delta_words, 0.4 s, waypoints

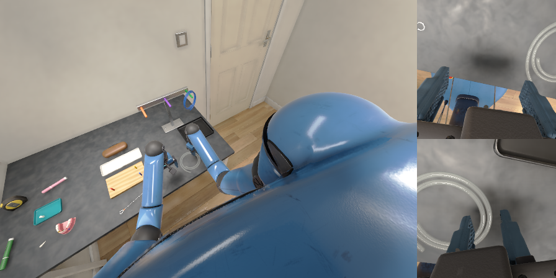R -85 800 460, 0 100 0, 57 0 82, 36. L -224 722 296, 0 100 0, 80 0 61, 94. Base. Camera 1602, 0 82 57, 100 0 0

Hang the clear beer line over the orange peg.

R down 28 near 1 tipaway 0 L right 0 B500500500
